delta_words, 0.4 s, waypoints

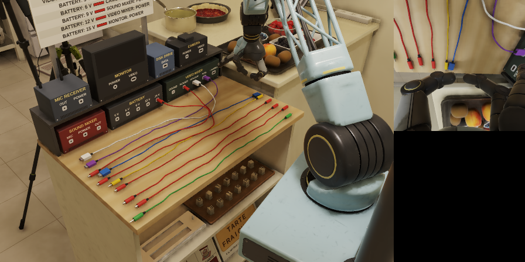R 203 726 1379, 4 98 19, -74 -10 67, 14, tips 0 -20 158, 30 125 157, 0 18 160, -30 124 157. Camera 832, 0 59 81, 100 0 0

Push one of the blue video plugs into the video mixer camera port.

R right 16 down 9 away 2 cw 14t500500500i500500500m500500500r500500500
